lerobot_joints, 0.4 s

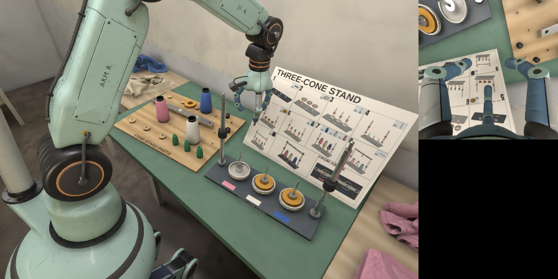R joints 21 20 94 4 57 -58, 459 -174 953, 0 0 -100, 82 58 0, 68, tips 0 -42 146, 36 21 147, -37 21 147. Torso joints 210. Base. Camera -157 -409 1397, 62 42 -66, 55 -84 -1
{"j1.pos": 20.6, "j2.pos": 19.6, "j3.pos": 94.0, "j4.pos": 3.9, "j5.pos": 56.9, "j6.pos": -57.8, "grip.pos": 48, "thumb_x.pos": 0.0, "thumb_y.pos": -41.9, "thumb_z.pos": 146.5, "index_x.pos": 36.4, "index_y.pos": 21.4, "index_z.pos": 146.9, "middle_x.pos": -36.8, "middle_y.pos": 20.9, "middle_z.pos": 146.9, "t1.pos": 209.6, "forward.pos": 0.0, "left.pos": 0.0, "turn_left.pos": 0.0}

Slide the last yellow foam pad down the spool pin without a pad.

{"j1.pos": 8.9, "j2.pos": 20.6, "j3.pos": 90.1, "j4.pos": 1.6, "j5.pos": 59.2, "j6.pos": -34.6, "grip.pos": 48, "thumb_x.pos": 0.0, "thumb_y.pos": -41.5, "thumb_z.pos": 146.6, "index_x.pos": 36.9, "index_y.pos": 21.1, "index_z.pos": 146.9, "middle_x.pos": -37.1, "middle_y.pos": 21.0, "middle_z.pos": 146.5, "t1.pos": 209.6, "forward.pos": 0.0, "left.pos": -0.1, "turn_left.pos": 0.0}
